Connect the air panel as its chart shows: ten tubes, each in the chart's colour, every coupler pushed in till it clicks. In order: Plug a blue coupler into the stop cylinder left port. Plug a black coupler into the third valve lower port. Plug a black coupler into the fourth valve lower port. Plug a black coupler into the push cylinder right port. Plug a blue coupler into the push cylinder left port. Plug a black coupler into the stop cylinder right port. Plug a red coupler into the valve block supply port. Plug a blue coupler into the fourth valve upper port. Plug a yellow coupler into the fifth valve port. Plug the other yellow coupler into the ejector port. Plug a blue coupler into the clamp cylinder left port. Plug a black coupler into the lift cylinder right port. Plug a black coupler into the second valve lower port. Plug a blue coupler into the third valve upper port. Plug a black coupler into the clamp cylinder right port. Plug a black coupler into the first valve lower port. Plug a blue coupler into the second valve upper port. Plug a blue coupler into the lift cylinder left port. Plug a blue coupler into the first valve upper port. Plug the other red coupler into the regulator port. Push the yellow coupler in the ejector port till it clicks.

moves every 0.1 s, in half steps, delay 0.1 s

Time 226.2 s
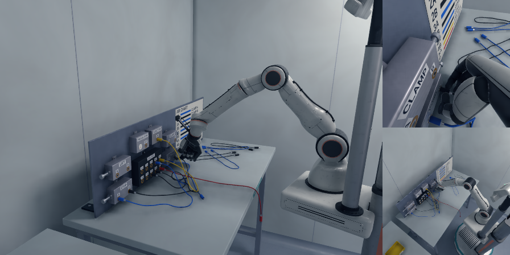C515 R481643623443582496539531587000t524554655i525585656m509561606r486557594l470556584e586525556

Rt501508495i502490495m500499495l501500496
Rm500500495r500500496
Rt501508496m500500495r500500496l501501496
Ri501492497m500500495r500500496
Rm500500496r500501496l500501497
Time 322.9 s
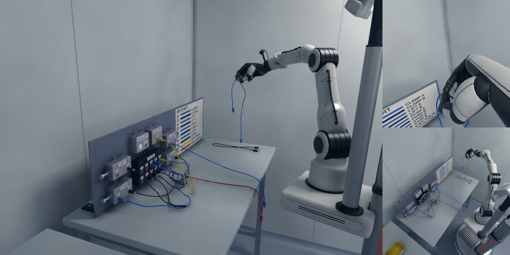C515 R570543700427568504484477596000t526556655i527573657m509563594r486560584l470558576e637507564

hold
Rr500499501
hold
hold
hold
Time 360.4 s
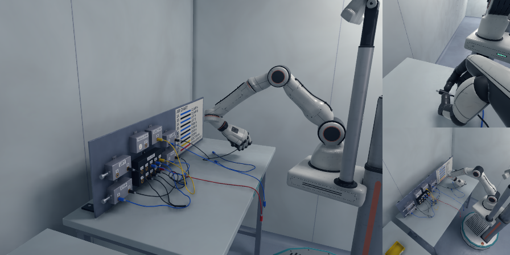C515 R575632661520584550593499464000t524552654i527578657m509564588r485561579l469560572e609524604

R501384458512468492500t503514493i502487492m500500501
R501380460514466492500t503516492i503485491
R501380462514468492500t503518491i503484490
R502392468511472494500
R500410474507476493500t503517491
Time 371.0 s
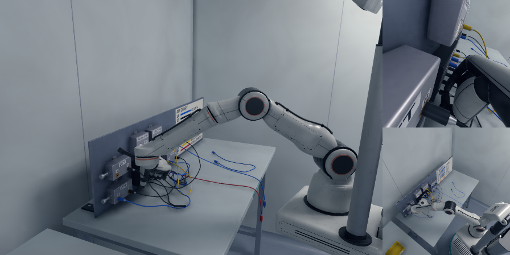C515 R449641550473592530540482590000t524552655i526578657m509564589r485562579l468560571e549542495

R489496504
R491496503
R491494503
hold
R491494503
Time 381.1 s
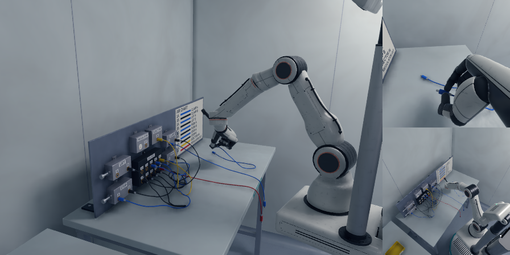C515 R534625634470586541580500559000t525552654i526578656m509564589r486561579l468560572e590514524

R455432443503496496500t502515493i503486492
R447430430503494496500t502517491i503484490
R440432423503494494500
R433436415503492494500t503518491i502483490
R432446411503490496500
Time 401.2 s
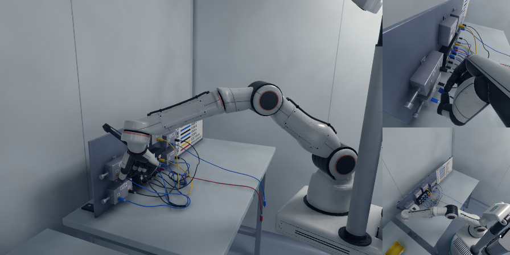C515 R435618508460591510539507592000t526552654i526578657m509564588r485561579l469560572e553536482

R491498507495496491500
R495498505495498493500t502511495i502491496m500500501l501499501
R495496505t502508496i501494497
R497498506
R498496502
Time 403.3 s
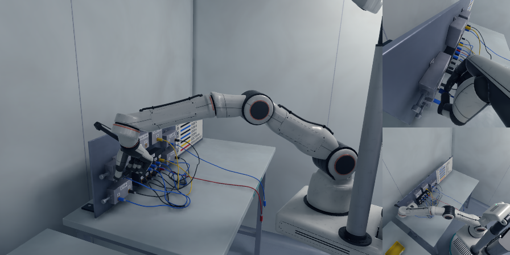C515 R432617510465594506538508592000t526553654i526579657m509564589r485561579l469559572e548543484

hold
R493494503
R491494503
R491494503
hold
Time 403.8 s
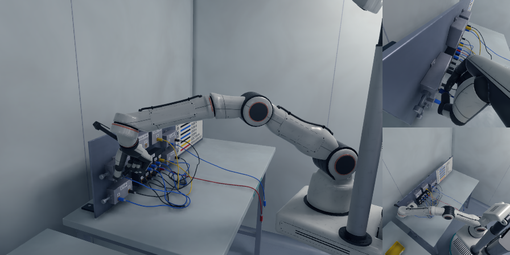C515 R431617510465594506539509592000t525553654i526579657m509564589r485561579l469559572e547544484

R491496505
R491496505
R491496503
hold
R491496503
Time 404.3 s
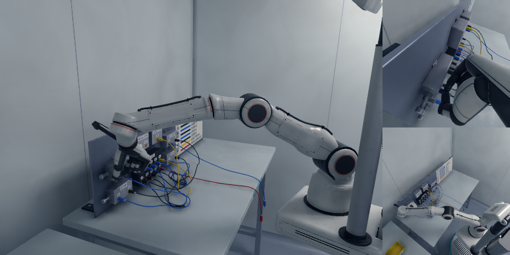C515 R430617511465594506539509592000t525553654i526579657m509564589r485561579l469559572e547545484

R489496502
Rt502516492i504483490
hold
hold
R491496503
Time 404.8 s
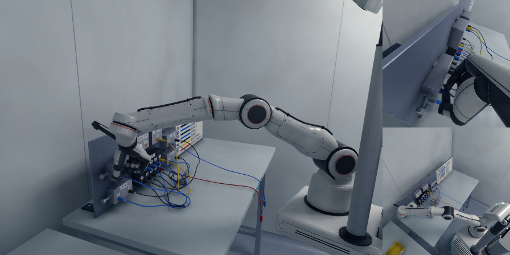C515 R430617511465594506539509592000t524554654i526579657m509564589r485561579l469559572e546546484

Rt502514493i503484491
R496496501t501506497i501492496
R500498500500500500500t501500500i500499500l500500501
R502498498t501499500i500501500l500500501
Rt501498500i500502500l501500500
Rt500497500i500502500l501500500
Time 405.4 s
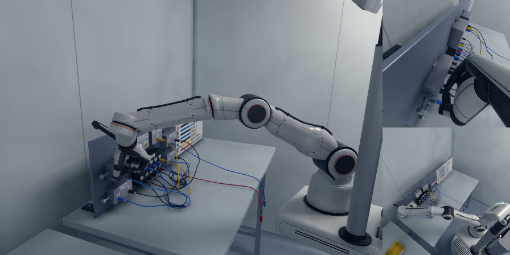C515 R430617511465593506539509592000t524553654i526581657m509564589r485561579l468559572e547545484

R504500499t500496500i500503500
R509494497t500491500i499510499m500498507r500498506l501497504
R515488496t500493501i498510499m500497510r500498505l502496505
R526480492i499506499m500498511r500497509l500499506
R539476486i500499500m500500508r500499506l501499504
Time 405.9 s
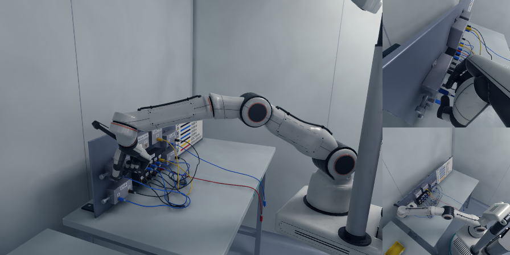C515 R432616510465594506539509592011t524544655i524592656m509561597r486559584l469556577e549541484

R533478487i500498500m500501506r500500505
Rm500500503r500500503l501500502
Rm500500502r500500503l501500502
R502500502r500500503l501500502
Rr500499502l500500503
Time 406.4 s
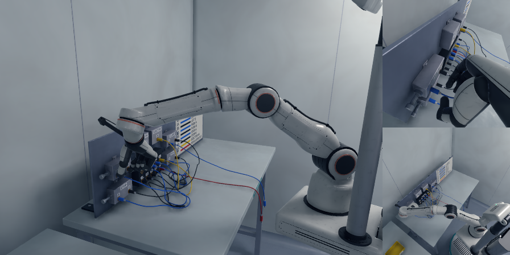C515 R436613508465594506539509592011t524543655i524591656m509561605r486558591l470555581e552537483

R513490496r500499502
R526480490l500500502
R536472492502496500500
R541472499502492500500
R543482511504484501500
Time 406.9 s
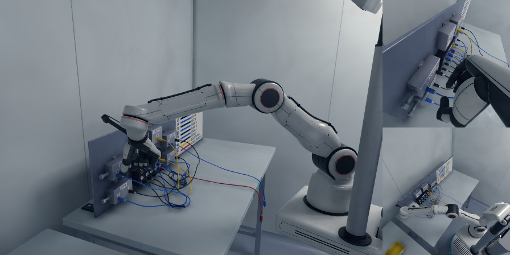C515 R442609507465593506537508593011t524543655i524591656m509561605r486557594l469555584e559528483

R542494526506474501500
R546502540510464502500
R555502548510458502500
R564504552511452504500
R569504559511446506500
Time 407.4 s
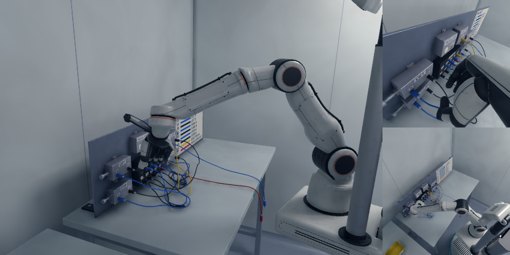C515 R453609516462592501506501600011t524543655i524591656m509561605r486557594l469555584e580512489

R571506557511444506500
R575506558511444506500
R576506554509446506500
R578508552507444505500
R577508550505446505500
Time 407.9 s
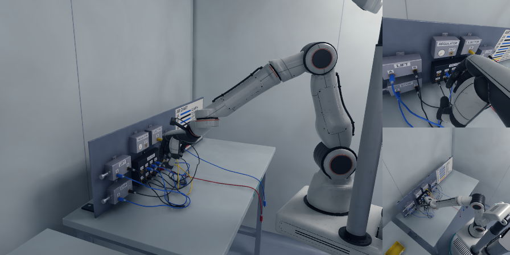C515 R473611530460591488454491588011t524543655i524591656m509561605r486557594l469555584e606502495

R577506550505446505500
R577506550506446503500
R579508550506448503500
R582512553504446501500
R585514557502444498500
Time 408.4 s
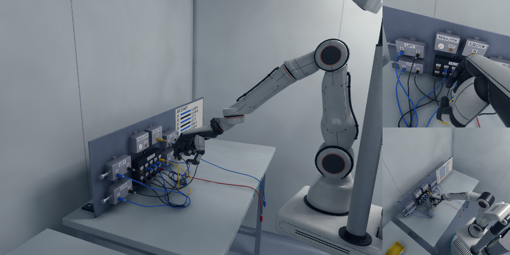C515 R494614543467591474416485552011t524543655i524591656m509561605r486557594l469555584e613501499

R587518560501442494500
R589522562499440492500
R589526562500442490500
R588530564498442487500
R584534563498442486500
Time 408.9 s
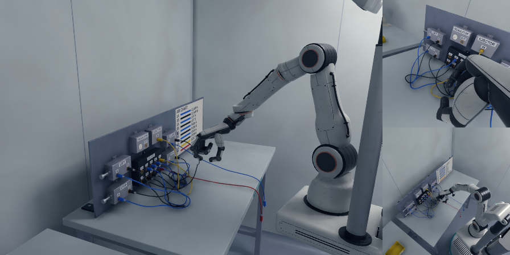C515 R519619557489592463401489500011t524543655i524591656m509561605r486557594l469555584e606507519

R584538565496440485500
R582540565496440487500
R580542565496440487500
R577542562494442487500
R567540556494448487500
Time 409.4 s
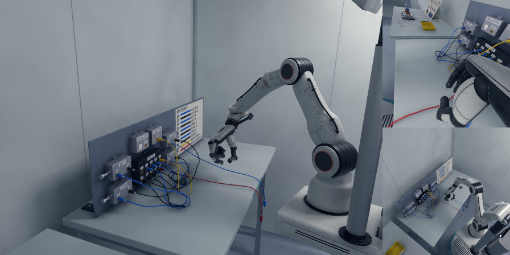C515 R544630574521591463415498447011t524543655i524591656m509561605r486557594l469555584e597523543

R558538551496452489500
R548536541497460491500
R535534530497470493500
R521536520499480496500
R508534512500490498500
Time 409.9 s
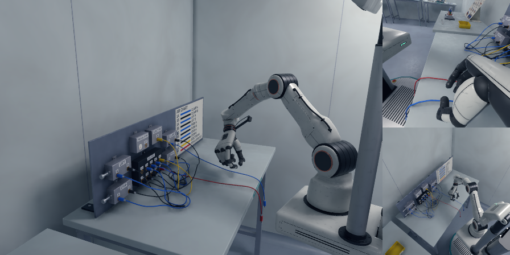C515 R559639586539587470439500420011t524543655i524591656m509561605r486557594l469555584e592537554

R501520504500496498500
hold
hold
hold
hold
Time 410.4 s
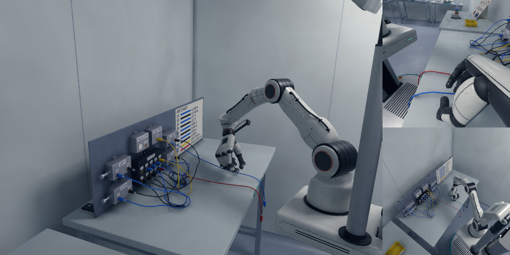C515 R559643587541587471442500419011t524543655i524591656m509561605r486557594l469555584e591539556

hold
R498500498
hold
hold
R505500497
R518502487t500501499
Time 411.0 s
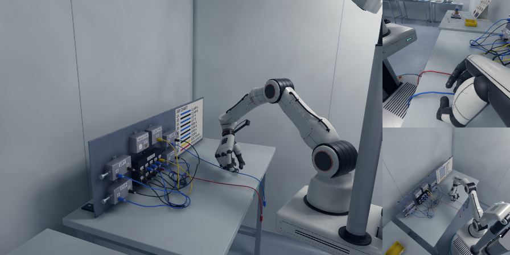C515 R559643587541587471442500419011t524543655i524591656m509561605r486557594l469555584e591539556

R533504475t501504499i501497499m500501498r500500497l501500498
R540504470502498500500t501501500i500499500m500501501r500500499l501500500
R537506472t500502499i500497499m500500499r500500499l501500499
R523512484t500499500i500499500m500500502r500500502l500500501
R509516495t500500499i500498500m500500501r500500501
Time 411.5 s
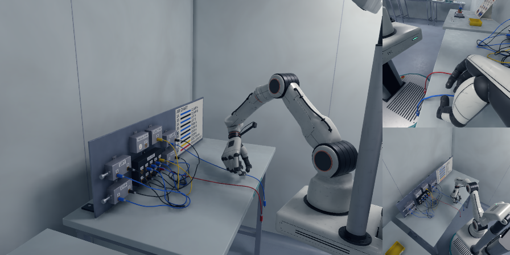C515 R568646581541587472442501418008t524546654i525589656m509562604r486557593l470555584e594533552

R500518498t500503499i500497499m500500497r500501497l500501498
R500512498t500502501i500498501m500500501r500500501l500500501
R500504498t500503501i500496500r500500501
Rt500503501i500496501
Rt500503500i501495500
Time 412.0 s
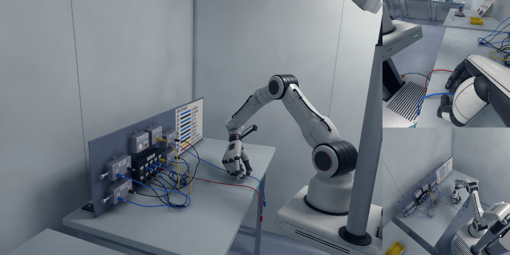C515 R568649581541587472442501418003t524549655i525585657m509561605r486557594l469555585e594534554

Rt500503500i501495500
Rt500503500i501495500
Rt500503500i500495500
Rt500503500i500495500
Rt500504500i501495500
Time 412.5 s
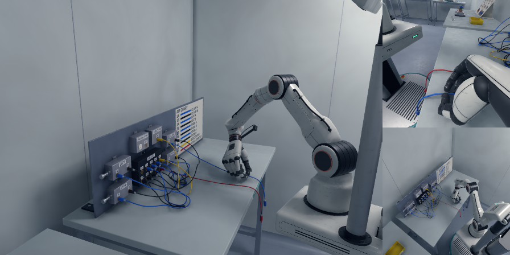C515 R568649581541587472442501418000t525553655i526578657m509561606r486557594l469555585e594534554

Rt500504500i501495499
Rt500504500i501495499
Rt499505499i500495498
Rt500501499i500499499
Rt500503498i500496498m500500499r500500499l501500499
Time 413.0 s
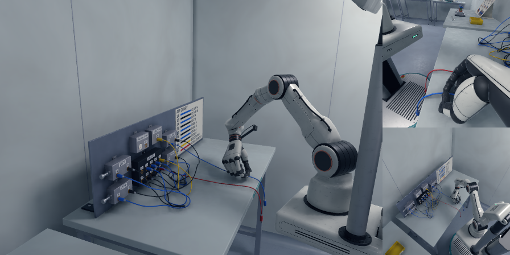C515 R568649581541587472442501418000t524556655i526575658m509561606r486557594l469555585e594534554

Rt500505497i501494497m500500496r500500496l501501497
Rt501507497i502492496m500499495l501501496
Rm500500495r500500496l501501496
Rm500500495r500500496l501501496
Rm500500495r500500496
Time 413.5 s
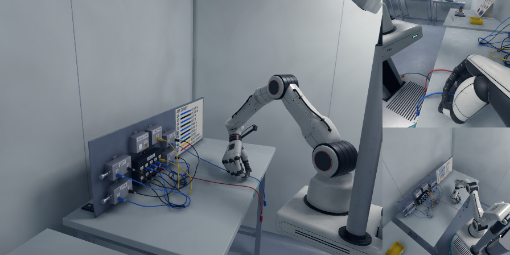C515 R568649581541587472442501418000t525556655i528574657m509561599r486557588l470557580e594534554

Rm500500496r500501496l500501497
Rm500500496r500501496l500501497
Rm500500496r500501496l500501497
R502490498m500500496r499501496l500501497
R502472498m500501497l500501497
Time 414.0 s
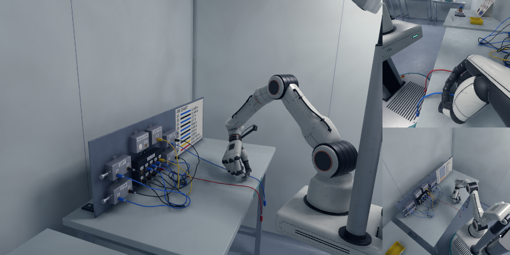C515 R568648581541587472442501418000t525556655i528574657m509561592r486559582l470558574e594534553

R502462498m500502498r499502498
R500476498m500502498r500502498
hold
Rm500501499r500501499
hold
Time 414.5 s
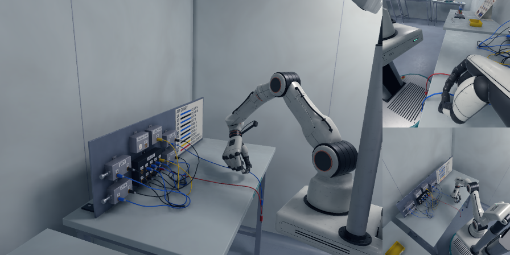C515 R568643581541587472442501418000t525556655i528574657m509564589r486560580l469559572e595532552

hold
hold
R502498498
hold
hold
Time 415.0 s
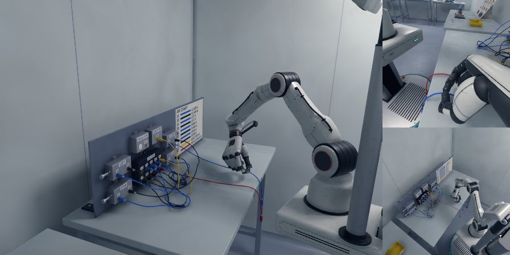C515 R568643580541587472442501418000t525556655i528574657m509564589r486561580l469559572e595532552

hold
hold
hold
hold
hold
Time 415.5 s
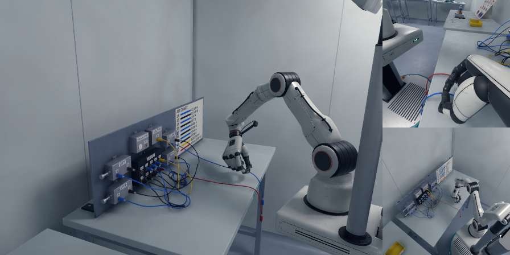C515 R568643580541587472442501418000t525556655i528574657m509564589r486561580l469559572e595532552

hold
hold
hold
hold
hold
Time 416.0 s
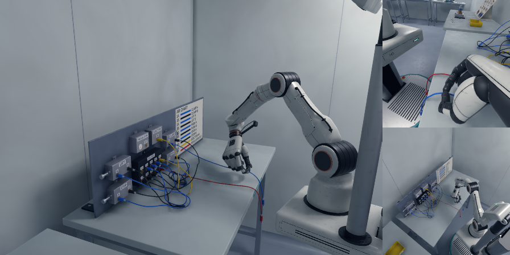C515 R568643580541587472442501418000t525556655i528574657m509564589r486561580l469559572e595532552

hold
hold
R500482498500506500500
R500464500500512500500
R498444500502516500500
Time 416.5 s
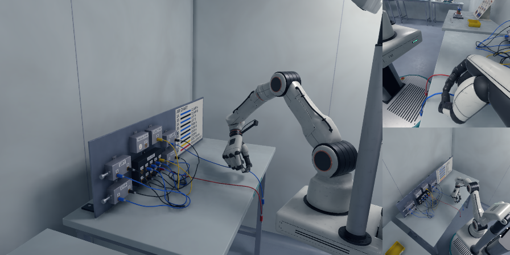C515 R568640581540587470439501421000t525556655i528574657m509564589r486561580l469559572e596530550

R494430497500520498500
R489418494500526498500
R480414488500530500500
R468420474498530502500
R456430464498530502500
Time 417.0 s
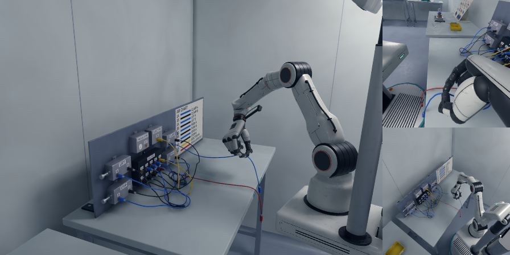C515 R562618577531587463422502438000t525556655i528574657m509564589r486561580l469559572e602519540

R447444454496530501500
R440456445495530503500
R440474439495530503500i500493496
R438486435495530505500
R439496433497528508500
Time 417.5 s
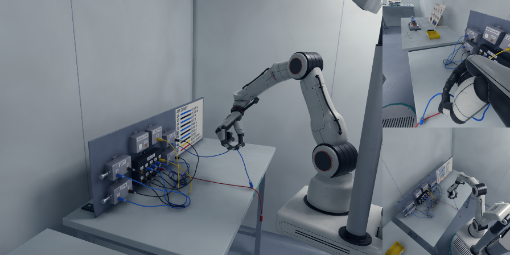C515 R545608562518586453407499462000t525556655i526574657m509564589r486561580l469559572e605510527

R439504433499528508500
R439514431498528510500
R441522433498528510500
R443536439500530512500
R448546448502530513500
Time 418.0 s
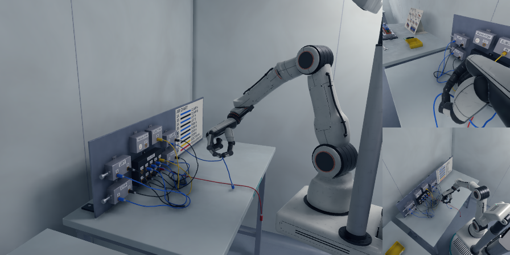C515 R527614544499586449401491487000t525556655i526574657m509564589r486561580l469559572e608505515

R462558463503530509500
R475566479503530507500
R493574503504528503500
R510578524505526497500
R519578542501524492500
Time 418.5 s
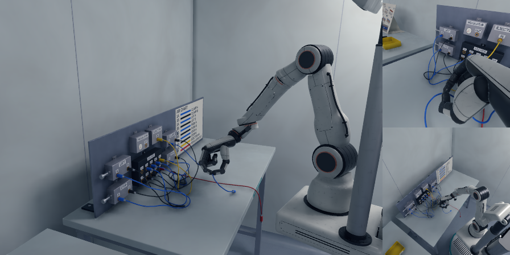C515 R521632542484587453401489512000t525556655i526574657m509564589r486561580l469559572e605506516

R522578548496520487500
R520570546496516485500
R518558538498510487500
R512544526499504494500
R507532515
